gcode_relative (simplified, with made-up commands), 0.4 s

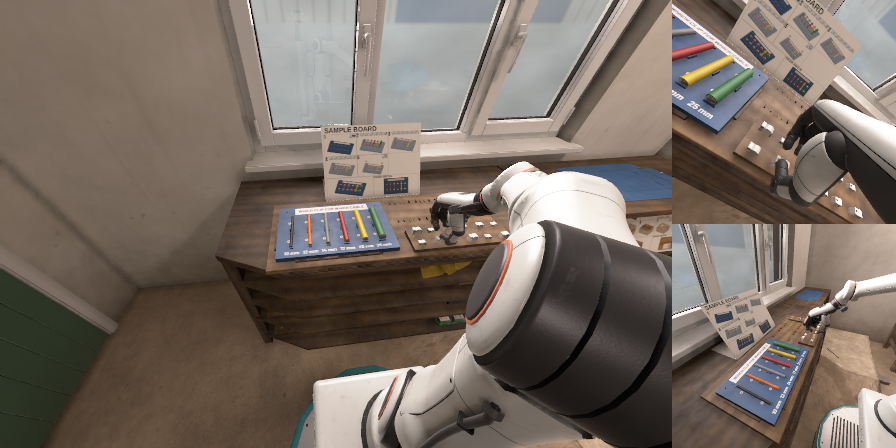R 490 -247 72, -1 0 -100, 100 1 -1, 9, tips 25 45 155, 25 89 156, 9 62 105, -14 57 94, -30 55 85. Base. Head -7 42. Camera 24 145 578, 74 -9 -67, -12 -99 0

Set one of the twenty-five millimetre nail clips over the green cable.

G91 G1 X-0.4 Y0.3 Z-9.6 A0.0 B0.0 C0.0 S8.6
